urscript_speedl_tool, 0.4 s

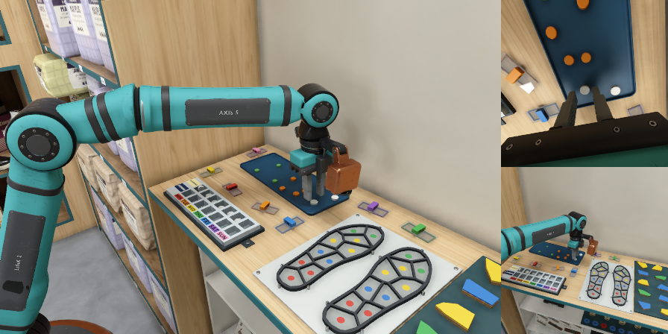R 123 487 782, 0 100 0, 87 0 49, 27. Camera 523, -3 46 89, 100 7 0

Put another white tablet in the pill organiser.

speedl(in_tool([0.000, 0.000, 0.017, 0.00, -0.01, 0.00]), a=5)
rq_move(192)
